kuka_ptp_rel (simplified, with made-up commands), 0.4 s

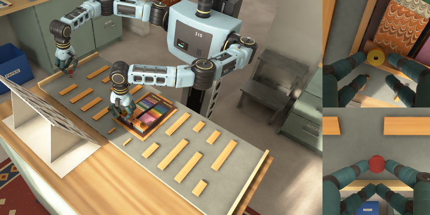R joints 100 65 -102 80 90 -90 14, 514 -446 78, 0 -8 -100, 100 1 0, 18, tips 18 -16 131, 19 18 131, -19 6 127, -19 -7 127. L joints 92 -3 -93 52 -87 89 168, 544 -40 64, 0 0 -100, -39 92 0, 28, tips 18 22 131, 19 -22 131, -19 -22 131, -19 22 131. Torso joints 656. Base. Camera 1045 509 862, -58 -40 -71, -62 78 6

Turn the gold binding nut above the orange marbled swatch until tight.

R: PTP_REL {A1 0.02, A2 0.00, A3 0.00, A4 0.05, A5 -0.01, A6 -0.02, A7 0.05}
R: GRIP(3.5)
L: PTP_REL {A1 -0.07, A2 0.09, A3 -0.02, A4 0.25, A5 -0.04, A6 -0.08, A7 0.17}
L: GRIP(17.3)
L: SET_thumb({thumb_x 0.0, thumb_y -4.9, thumb_z 0.7})
L: SET_index({index_x 0.0, index_y 6.1, index_z 0.0})
L: SET_middle({middle_x 0.0, middle_y 4.9, middle_z 0.2})
L: SET_ring({ring_x 0.0, ring_y -5.0, ring_z 0.2})
